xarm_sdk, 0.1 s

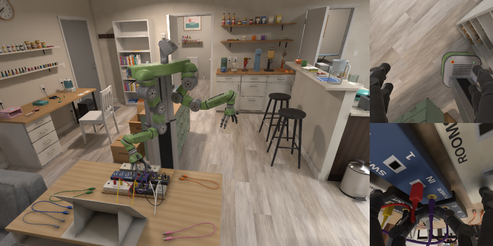R 263 -394 851, 54 9 -84, -22 97 -3, 126, tips 18 -83 143, 18 83 143, -18 11 147, -18 -12 147. L 362 386 1023, 0 0 -100, 0 -100 0, 126, tips 18 74 147, 18 -74 147, -18 -74 147, -18 74 147. Base. Camera 1382 -831 1775, -73 54 -43, 61 79 -4
right.set_servo_cartesian([262.7, -393.9, 851.4, -177.7, 32.8, -165.9])
right.set_gripper_position(850)
right.move_thumb(18.2, -83.4, 142.6)
right.move_index(18.4, 82.7, 142.9)
right.move_middle(-18.4, 10.8, 147.2)
right.move_ring(-18.4, -11.5, 147.4)
left.set_servo_cartesian([362.4, 385.5, 1022.9, 180.0, 0.1, 0.0])
left.set_gripper_position(850)
left.move_thumb(18.4, 74.0, 146.6)
left.move_index(18.4, -74.1, 146.5)
left.move_middle(-18.4, -74.1, 146.5)
left.move_ring(-18.4, 74.1, 146.5)
base.move(0.0, 0.0, 0.0)

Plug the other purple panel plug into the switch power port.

right.set_servo_cartesian([262.5, -392.6, 846.0, -177.9, 32.7, -166.0])
right.move_index(18.4, 82.2, 143.2)
right.move_middle(-18.4, 2.7, 143.3)
right.move_ring(-18.4, -2.1, 143.5)
left.set_servo_cartesian([362.5, 385.4, 1023.0, 180.0, 0.1, 0.0])
base.move(0.0, 0.1, 0.0)
